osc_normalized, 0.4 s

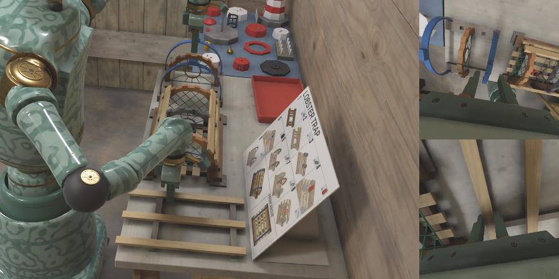R 456 -233 21, 0 0 -100, 0 -100 0, 21. L 478 271 220, 0 0 -100, 0 -100 0, 40. Base. Camera 506 -1212 956, 3 80 -60, 100 3 9

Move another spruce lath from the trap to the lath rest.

[0.000, 0.000, 0.011, 0.000, 0.000, 0.000, 0.42, 0.000, 0.000, 0.000, 0.000, 0.000, 0.000, 0.27, 0.000, 0.000, 0.000]
